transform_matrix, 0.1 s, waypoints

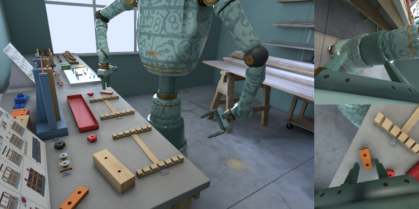R 165 -378 850, 0 0 -100, 90 43 0, 44. L -7 276 739, 30 -72 -62, -45 -68 58, 110. Base. Camera 898 647 1258, -72 -58 -39, -64 77 4
right matrix: -0.426 0.905 -0.002 0.165 0.905 0.426 0.002 -0.378 0.003 -0.001 -1.000 0.850; gripper: 0.044
left matrix: 0.841 -0.452 0.297 -0.007 -0.111 -0.680 -0.724 0.276 0.529 0.576 -0.622 0.739; gripper: 0.110
base: 0.000 0.000 0.000

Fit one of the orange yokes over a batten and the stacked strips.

right matrix: -0.418 0.908 -0.002 0.166 0.908 0.418 0.000 -0.378 0.001 -0.001 -1.000 0.837
left matrix: 0.841 -0.452 0.297 -0.007 -0.110 -0.680 -0.725 0.277 0.529 0.577 -0.622 0.739
